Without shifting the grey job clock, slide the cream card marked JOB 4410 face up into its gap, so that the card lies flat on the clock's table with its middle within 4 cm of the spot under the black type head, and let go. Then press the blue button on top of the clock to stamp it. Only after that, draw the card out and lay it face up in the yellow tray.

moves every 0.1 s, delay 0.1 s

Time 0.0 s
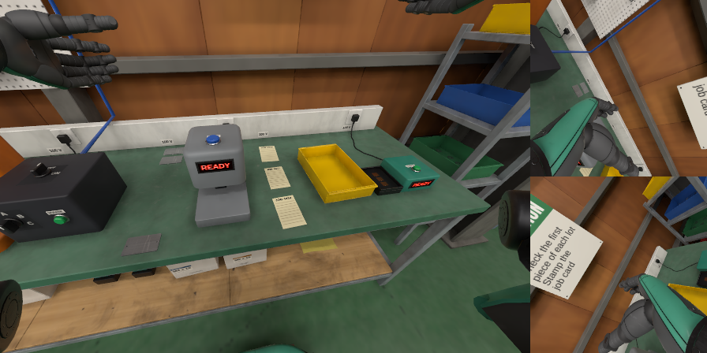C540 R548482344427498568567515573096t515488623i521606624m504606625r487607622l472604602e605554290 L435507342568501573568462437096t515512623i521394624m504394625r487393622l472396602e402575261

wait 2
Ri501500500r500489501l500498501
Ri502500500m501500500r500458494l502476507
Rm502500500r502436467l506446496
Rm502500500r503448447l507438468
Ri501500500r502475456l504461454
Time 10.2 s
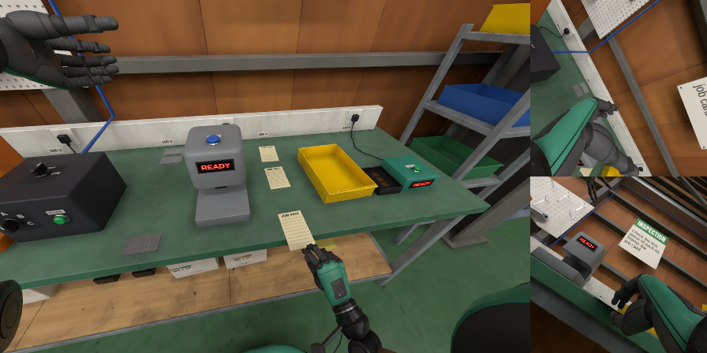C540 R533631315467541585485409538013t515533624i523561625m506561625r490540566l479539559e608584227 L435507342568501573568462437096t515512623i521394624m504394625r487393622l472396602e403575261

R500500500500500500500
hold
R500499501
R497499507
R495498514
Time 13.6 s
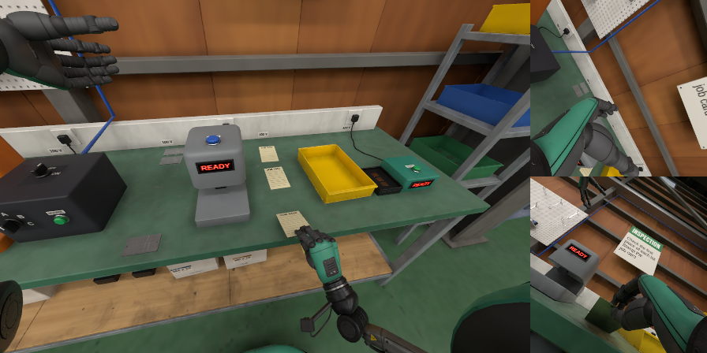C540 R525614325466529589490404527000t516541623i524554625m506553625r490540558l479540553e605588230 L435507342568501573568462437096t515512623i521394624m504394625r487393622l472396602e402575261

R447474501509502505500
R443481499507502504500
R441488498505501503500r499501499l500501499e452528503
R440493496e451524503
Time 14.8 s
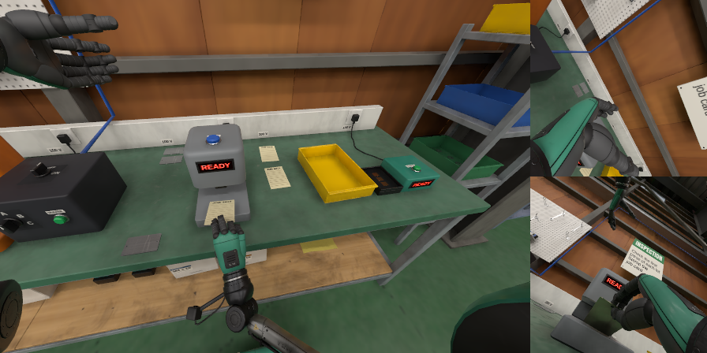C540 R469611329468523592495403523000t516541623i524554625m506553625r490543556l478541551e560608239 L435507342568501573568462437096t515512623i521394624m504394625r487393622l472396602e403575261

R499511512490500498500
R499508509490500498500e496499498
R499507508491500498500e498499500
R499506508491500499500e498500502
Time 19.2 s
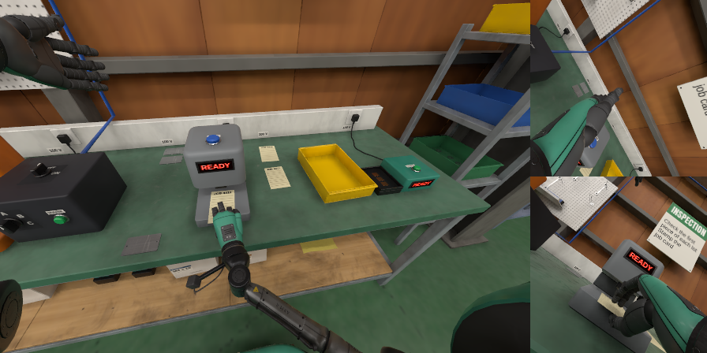C540 R467620341474559577481419555019t515529625i524563625m507564625r490540566l478539560e558608248 L435507342568501573568462437012t560407584i520384620m504375620r484375613l461385594e403575261

Rt501501499 Lt468542501i498566505m502582459r506586459l516576480
Lt466542494i500536497m502540456r506550450l512555460
Lt467543494l509521461
Rt500501500 Lt471541492i499507498
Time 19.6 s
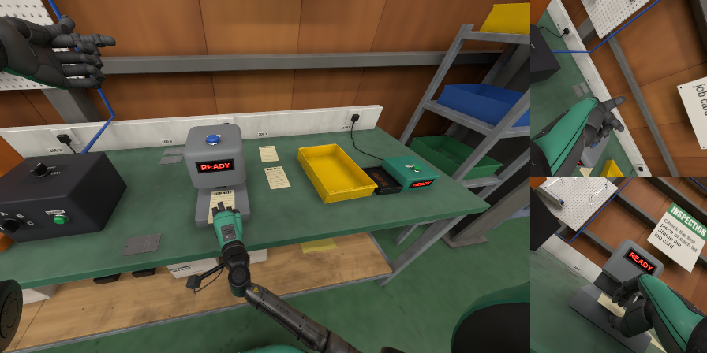C540 R467620341474559577481419555019t515530624i524563625m507564625r490540566l478539560e558608248 L435507342568501573568462437000t553413590i516443627m506456581r490460574l476461571e402575261

Lt473540490m500501498r500500495l501500494
R501500496e503500501 L501501501500501502500t474540491i499507498m500501498r500499496
R502500489e509499503 L503504503500501506500t473542490i498507498m500501498l500500499
R504501482501501501500e513499501 L505507506501502510500t485542485m500499496
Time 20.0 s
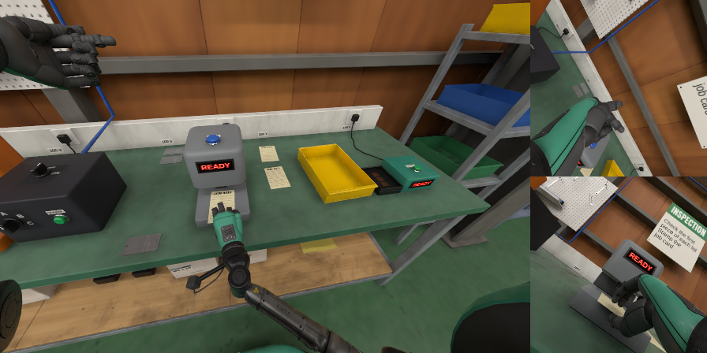C540 R467620339474558577481419555018t515531624i524563625m507564625r490540566l478539560e559608248 L436508343569503572568464436000t536419586i517450625m506458577r490460567l477461560e402575261

R505501480t500499500 L506509507502503514500t490536496
R504498483 L507512509502505516500t494512498
R501489491 L507512509502505518500t496503499
R500487501 L508513510501505518500t498502499i498501499
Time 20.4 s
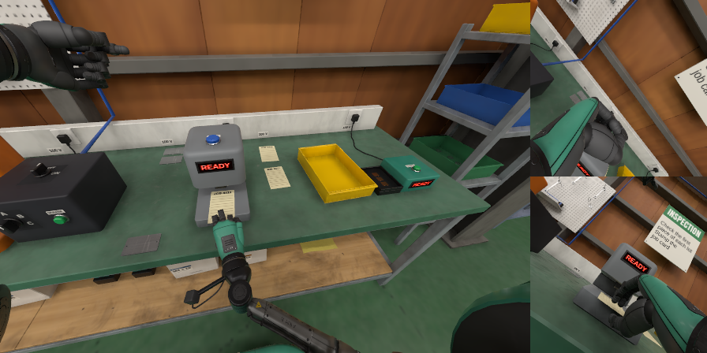C540 R468620333474557578482418555019t515530624i524563625m507564625r490540566l478539560e562607247 L438512346571514569570478432000t526454581i517450625m506456574r490460567l478461560e400574259

R499491509 L508512510501504518500t498502499
R498497513 L509513511502504518500i499501500
R498499513 L509513510502505518500t497501500
R498499510 L509513509502505518500t498500500
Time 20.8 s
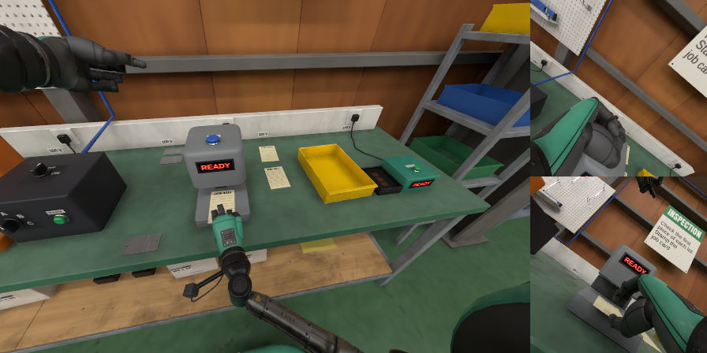C540 R468617337474558578482418555019t515530624i524563625m507564625r490540566l478539560e561607248 L442519350569533565568500427000t524456580i517451625m506456574r490460567l478461560e398572258

R499500506 L509512509502505518500t498500500
R500500503 L509512510502504518500
R500500502 L509513510502504518500i500501500
L509513510501505518500t499500500
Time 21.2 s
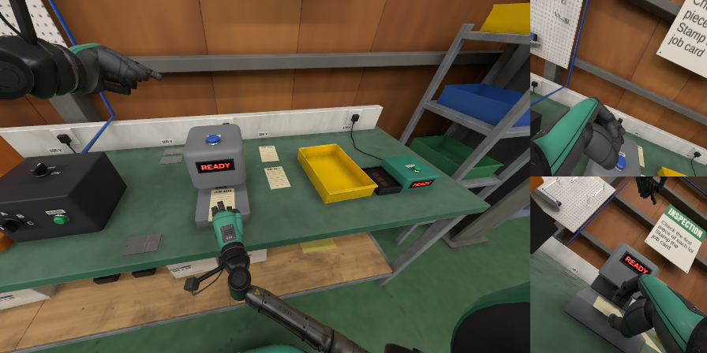C540 R467617339474558578482418555019t515530624i524563625m507564625r490540566l478539560e560607249 L445523354564546562562516424000t522456580i517451625m506456574r490460567l478461560e397570259

R500500499 L509513510501505519500
R501501495 L510512509502505518500
R502503490 L510513509502504518500
R502505488 L510514509502504518500
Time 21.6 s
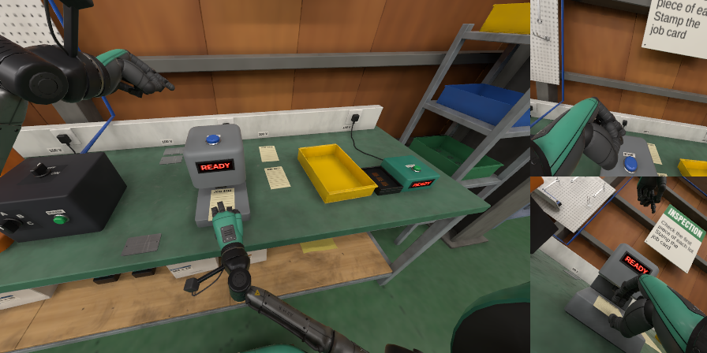C540 R468617338474558578482418555019t515530624i524563625m507564625r490540566l478539560e561607249 L448529357554560558551532420000t521456580i517453624m506456574r490460567l478461560e396568260

R502506489 L510513509502505518500
R502506492 L510513510502505518500
R501505495 L510513510502505518500
R500503497 L510513510502505518500
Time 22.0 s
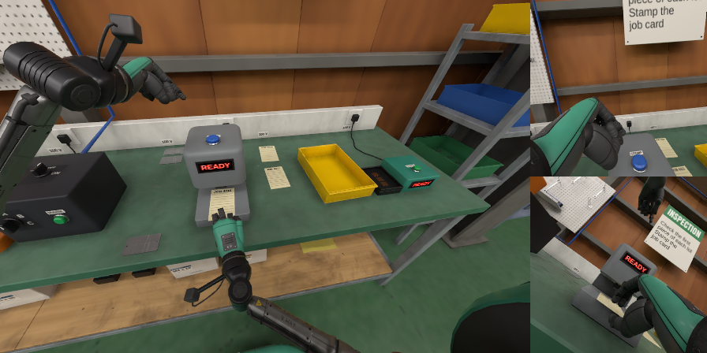C540 R468619334474558578482418555019t515530624i524563625m507564625r490540566l478539560e562607246 L452535361541571557536545418000t521456580i517453624m506456574r490460567l478461560e396566262

R500501499 L510514509501504518500e501492506
L510514509502504518500
L511515510502505518500
L511519511502505518500
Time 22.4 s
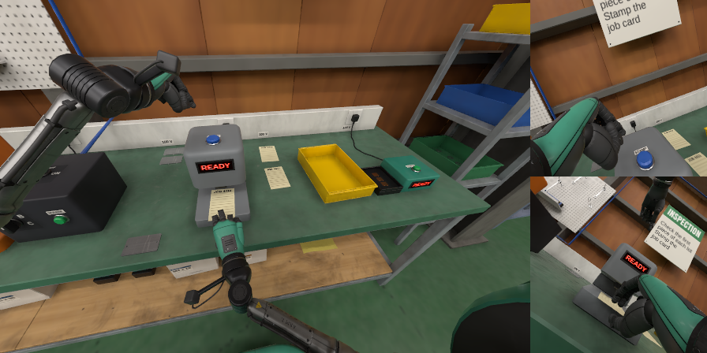C540 R468620334474558578482418555019t515530624i524563625m507564625r490540566l478539560e562608246 L455541365526578556518554417000t521456580i517453624m506456574r490460567l478461560e397563264

L511521512502505518500
L510527514502504517500
L509534516501504515500
L507536515501503511500
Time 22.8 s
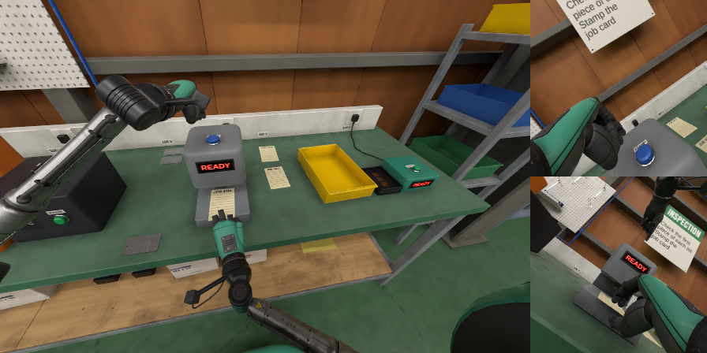C540 R468620334474558578482418555019t515530624i524563625m507564625r490540566l478539560e562607246 L459553371508582557497557418000t521456580i517453624m506456574r490460567l478461560e400564267

L504531512
L501520507
L500509503
hold
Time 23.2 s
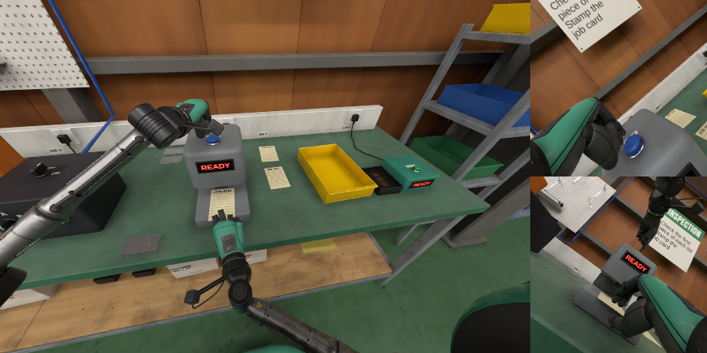C540 R468620334474558578482418555019t515530624i524563625m507564625r490540566l478539560e562607246 L460562375505582557493557418000t521456580i517453624m506456574r490460567l478461560e402566267

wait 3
L500501500
L500503500
L500506500
L501506500
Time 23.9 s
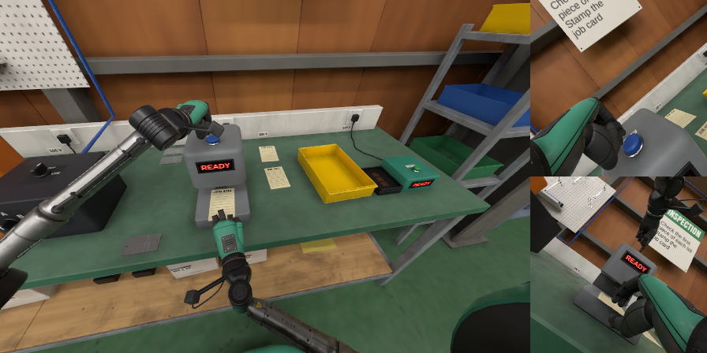C540 R468620334474558578482418555019t515530624i524563625m507564625r490540566l478539560e562607246 L460563375505582557493557418000t521456580i517453624m506456574r490460567l478461560e402567267

L500506500e498500499
L500506500
L500506500
L500506499
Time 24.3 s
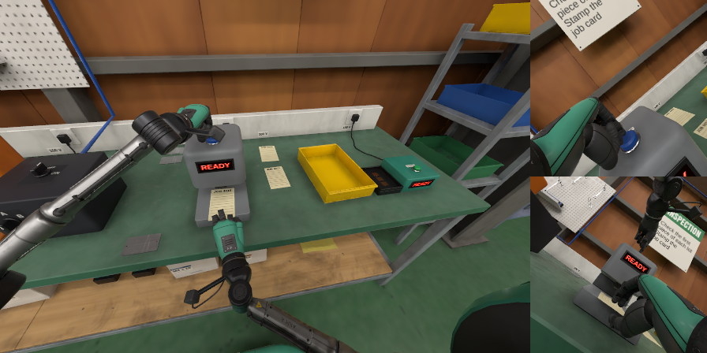C540 R468620334474558578482418555019t515530624i524563625m507564625r490540566l478539560e562607246 L460565375505582557493557418000t521456580i517453624m506456574r490460567l478461560e402567266

L500506499
L500506500
L500506500
L500507500
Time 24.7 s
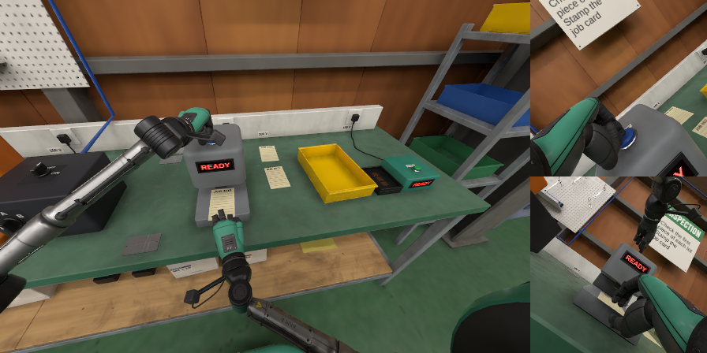C540 R468620334474558578482418555019t515530624i524563625m507564625r490540566l478539560e562608246 L460568375505582557493558418000t521456580i517453624m506456574r490460567l478461560e402569266

hold
L500501501
L500500501
hold
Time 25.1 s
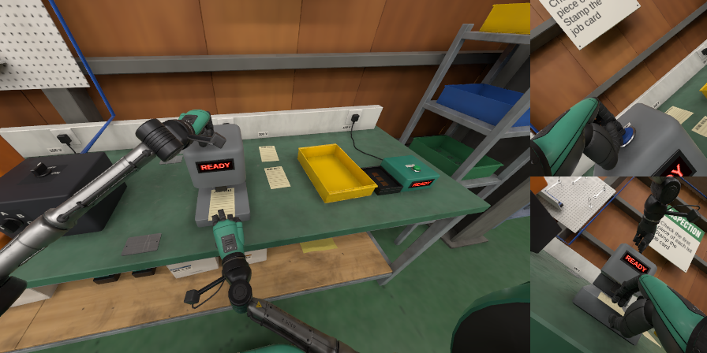C540 R468620334474558578482418555019t515530624i524563625m507564625r490540566l478539560e562608246 L460568375505582558493558419000t521456580i517452625m506456574r490460567l478461560e402569266

hold
hold
hold
hold
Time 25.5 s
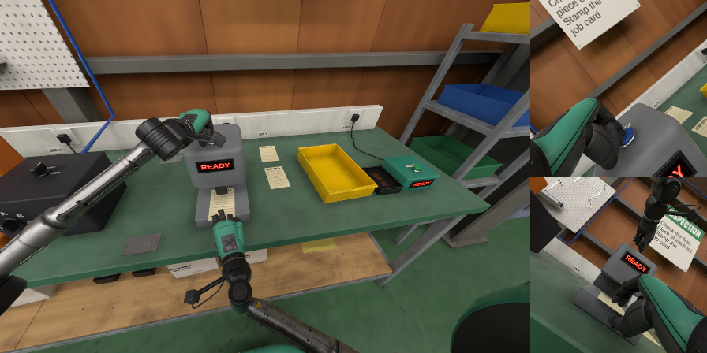C540 R468620334474558578482418555019t515530624i524563625m507564625r490540566l478539560e562607246 L460568375505582557493558418000t521456580i517452625m506456574r490460567l478461560e402569266

L500491500
L500483500
L500484500
hold
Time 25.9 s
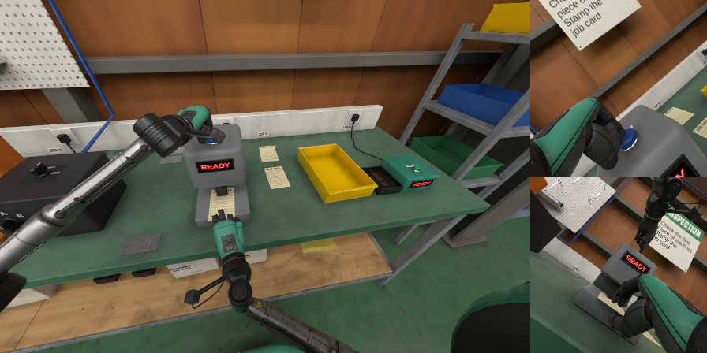C540 R468620334474558578482418555019t515530624i524563625m507564625r490540566l478539560e562607246 L460564375505582557493557418000t521456580i517453624m506456574r490460567l478461560e402567267

L500498500
hold
hold
hold
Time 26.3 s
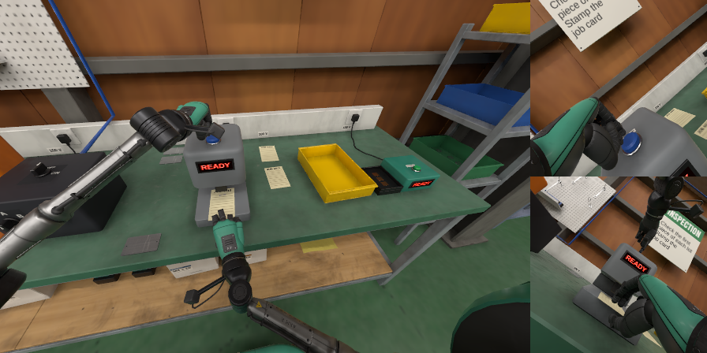C540 R468620334474558578482418555019t515530624i524563625m507564625r490540566l478539560e562607246 L460563375505582557493557418000t521456580i517453624m506456574r490460567l478461560e402567267

hold
hold
hold
R499501505499500500500t500501500i500499500m500499500 L500489500
R499503510498500499500t500504499m500498499r500500499l501500499 L499478499500499499500
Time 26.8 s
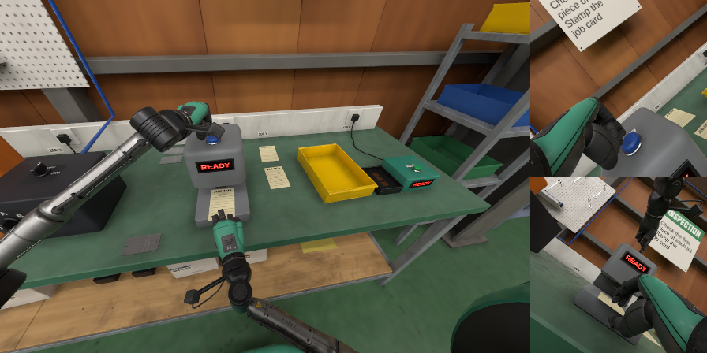C540 R468620334474558578482418555019t515530624i524563625m507564625r490540566l478539560e562607246 L460563375505582557493557418000t521456580i517453624m506456574r490460567l478461560e402567267

R498502514t500501500m500498500r500500499l501500500 L497467495499498495500
R498501514i500501500m499500500 L495466491499498490500
R498499512t500504500i500499500m500499500r500500499l500501499 L492467487499497486500
R499499508t500502501i500498501m500498501r500500501l500501500 L490473486498496485500
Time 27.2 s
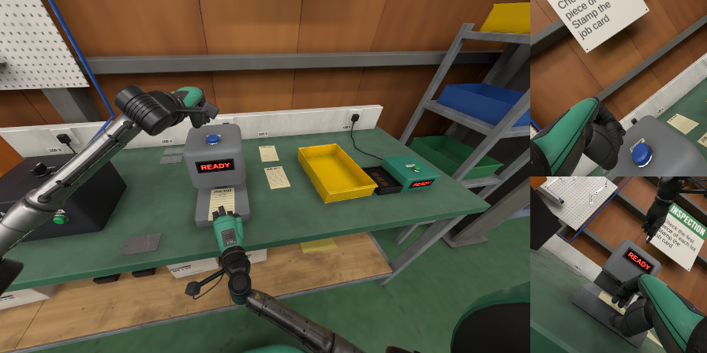C540 R468621338475559577481419556016t515531624i524562625m506562625r490540566l479539559e560607248 L459552373509582557499557418000t521456580i517453624m506456574r490460567l478461560e401564268

R499498504t500502500i500499500m500499500r499500500 L489478485498495484500e491498493
R499497502i500499500m500499500r500500501l500500501 L490481485498496484500
R500495501i500499500 L491484486499496484500
R500493500 L492485488499496486500
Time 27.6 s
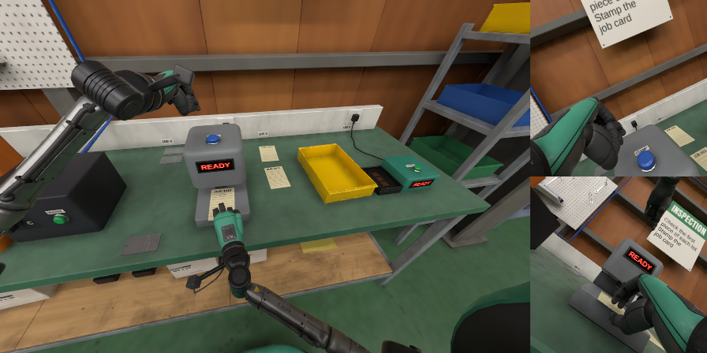C540 R467620341475559576481419556013t515533624i524561625m506561625r490540566l479540559e559607250 L455543367524579556516554417000t521456580i517453624m506456574r490460567l478461560e398563266

R500493500t499500500 L494488490499497489500
R500494500 L496491493499498492500
L497495496
hold
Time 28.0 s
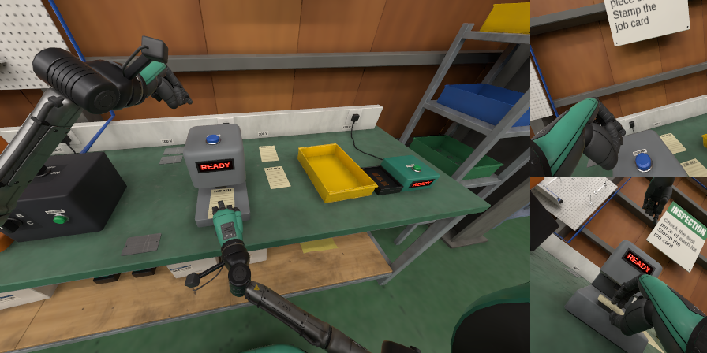C540 R467618341475559577481419556013t515533624i524560626m506561625r490540566l478539560e559607250 L453538363534575557528550418000t521456580i517453624m506456574r490460567l478461560e397564264

L500500500500500500500
hold
L500500500
Rt500504500i500494500m500496500
hold
Rt500502500i500494499m500496500
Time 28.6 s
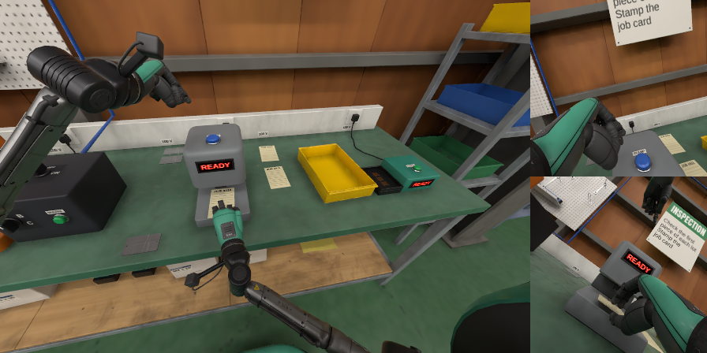C540 R467617341475559577481419556011t515533624i524559626m506560625r490540566l478539560e559607250 L453537363535575557529549418000t521456580i517453624m506456574r490460567l478461560e397564263

Rt501499500i500494500m500495501
Rm500496500
Rm500495500
Rt500505499i499497499m500498499r500500499
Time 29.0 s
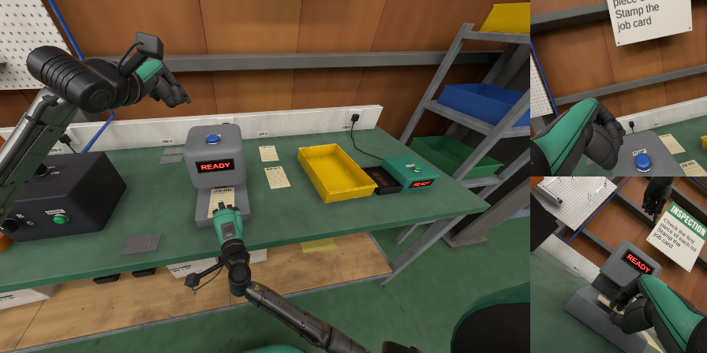C540 R467617341475559577481419556005t515534624i524552626m506554626r490540566l478539560e559607250 L453537363535575557529549418000t521456580i517453624m506456574r490460567l478461560e397564263

Rt500507499i499497499r500500497l500500498
R500500499
R501500497r500500497l501500497
R501501494t500506499i499497499m500498500r500501497
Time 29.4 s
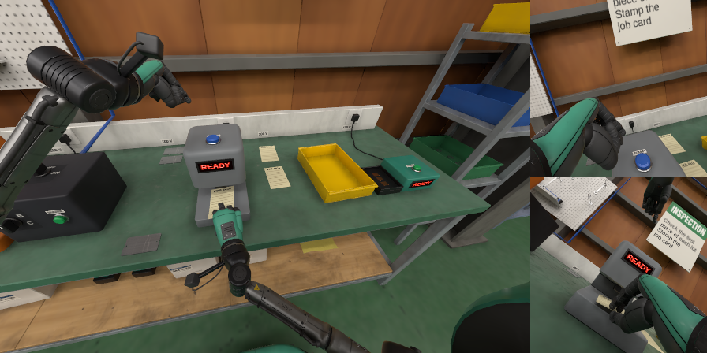C540 R467617341475559577481419556001t515535625i524550626m506552625r490540564l478539558e559607250 L453537363535575557529549418000t521456580i517453624m506456574r490460567l478461560e397564263

R502502491m500498499l501501498
R502502489
R502501489
R501501491
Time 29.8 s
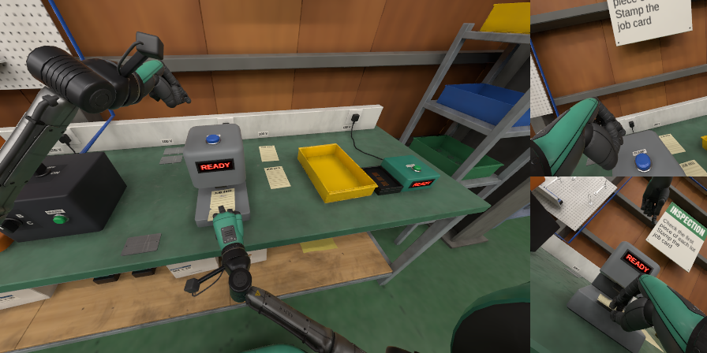C540 R468618338475559577481419556000t515537625i524550626m507552625r490541561l479540556e561607247 L453537363535575557529549418000t521456580i517453624m506456574r490460567l478461560e397564263

R501501494
R501501496
hold
hold
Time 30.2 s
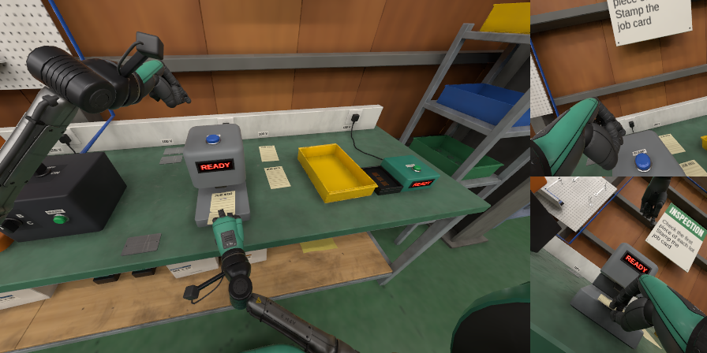C540 R468618335475559577481419556000t515537625i524551626m507552625r490541561l479540556e562608246 L453537363535575557529549418000t521456580i517453624m506456574r490460567l478461560e397564263

hold
Rt500502499i500498499m500499500
Rt501500500i500501500m500499500
Rt500499500m500501500
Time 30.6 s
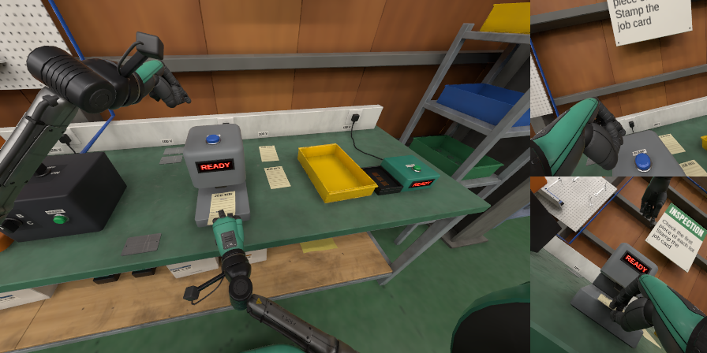C540 R468618335475559577481419556000t515537625i524551626m507552625r490541561l479540556e562608246 L453537363535575557529549418000t521456580i517453624m506456574r490460567l478461560e397564263

Rt500499500i500502500m500502500
Rt500498500i500502500m500503500
Rt500497500i500503500m500504500
Rt500494500i499511500m500508500r500500502l500499501
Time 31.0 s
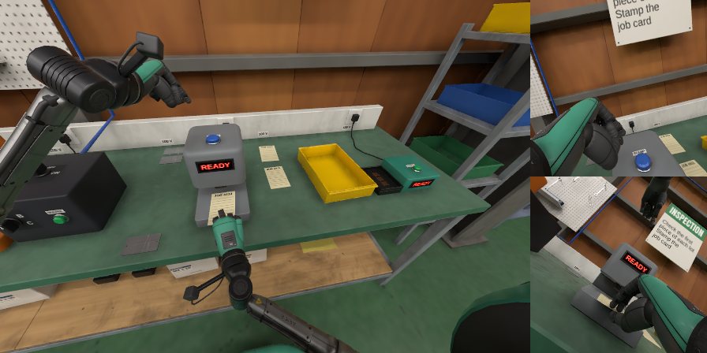C540 R468618335475559577481419556004t515535625i524553626m507554625r490541561l479540556e562608246 L453537363535575557529549418000t521456580i517453624m506456574r490460567l478461560e397564263

Rt500496500i500509500r500499503l500499502
Rt500499500l500499503
Rr500500502
R500501500501500501500r500500502l500500502
